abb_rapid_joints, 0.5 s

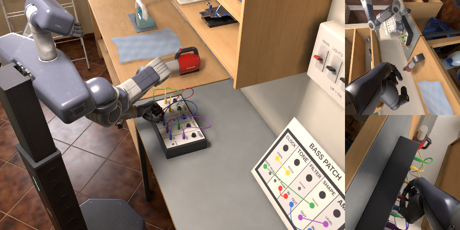R joints -13 83 -142 101 39 -112 83, 420 -121 924, 41 -85 -33, 90 44 0, 0, tips 17 39 106, 19 58 108, 6 45 63, -10 43 56, -22 42 51. L joints -84 -67 124 73 117 -91 -133, 425 518 1111, 82 0 -57, 0 100 -1, 8, tips 18 -30 107, 18 -64 108, 7 -43 74, -10 -40 66, -21 -39 60. Torso joints 627. Base. Camera -356 -1067 2053, 49 56 -67, 73 -68 -3
T_ROB_R: MoveAbsJ [-13.3,82.8,-141.8,100.5,38.6,-112.3,83.4], vmax, fine, tool0;
T_ROB_R: g_MoveTo 0.0;
T_ROB_R: Set_thumb [16.8,38.5,105.6];
T_ROB_R: Set_index [18.5,58.4,107.9];
T_ROB_R: Set_middle [6.0,44.8,62.6];
T_ROB_R: Set_ring [-9.7,43.4,55.6];
T_ROB_R: Set_little [-22.3,41.7,50.7];
T_ROB_L: MoveAbsJ [-83.7,-66.7,123.9,73.3,116.8,-91.3,-132.7], vmax, fine, tool0;
T_ROB_L: g_MoveTo 8.3;
T_ROB_L: Set_thumb [17.5,-30.2,106.7];
T_ROB_L: Set_index [17.7,-63.5,107.7];
T_ROB_L: Set_middle [6.7,-43.4,73.5];
T_ROB_L: Set_ring [-9.7,-39.8,66.1];
T_ROB_L: Set_little [-21.0,-39.4,59.5];
Set_torso [627.2];
Set_base [0.0,0.0,0.0];

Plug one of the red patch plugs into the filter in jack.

T_ROB_R: MoveAbsJ [-13.2,82.8,-141.8,100.6,38.6,-112.3,83.5], vmax, fine, tool0;
T_ROB_R: g_MoveTo 7.0;
T_ROB_R: Set_thumb [16.9,30.9,107.1];
T_ROB_R: Set_index [17.5,64.7,107.3];
T_ROB_R: Set_middle [6.0,43.8,66.6];
T_ROB_R: Set_ring [-9.8,41.4,59.6];
T_ROB_R: Set_little [-21.3,40.7,53.6];
T_ROB_L: Set_thumb [17.6,-30.2,106.7];
T_ROB_L: Set_index [17.4,-63.9,107.6];
T_ROB_L: Set_middle [6.6,-43.5,73.7];
T_ROB_L: Set_ring [-9.8,-39.8,65.5];
T_ROB_L: Set_little [-21.2,-39.4,59.3];
